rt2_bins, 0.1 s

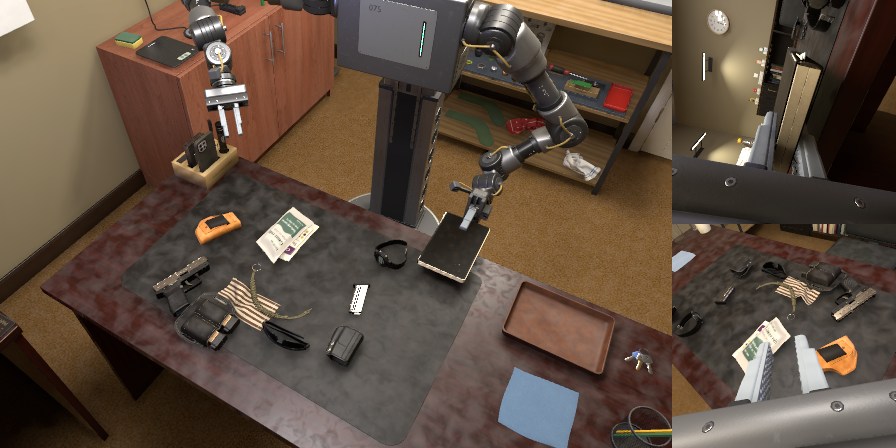R 513 -303 1030, 63 53 -57, 64 -77 0, 24. L 365 334 798, 100 -8 0, 0 0 -100, 16. Base. Camera 1404 414 1890, -61 -28 -74, -43 90 1

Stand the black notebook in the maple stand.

0 128 128 128 128 128 128 199 128 128 143 128 128 128 255 128 128 128
